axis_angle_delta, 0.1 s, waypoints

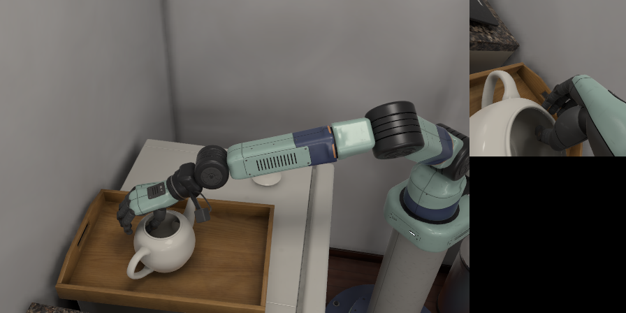R 798 -232 105, 25 -24 -94, 90 -31 31, 26, tips 15 26 124, 21 67 125, 4 68 125, -13 68 121, -27 70 109. Camera 1049 524 975, -43 -63 -65, -83 56 0

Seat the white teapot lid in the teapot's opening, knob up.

position: -0.4 0.3 0.8; rotation: 0.90 0.42 0.13 0.6; gripper: 4.5; thumb: 0.0 -1.1 0.0; index: 0.0 1.1 0.0; middle: 0.0 1.0 0.0; ring: 0.0 1.0 0.0; little: 0.0 1.0 0.0
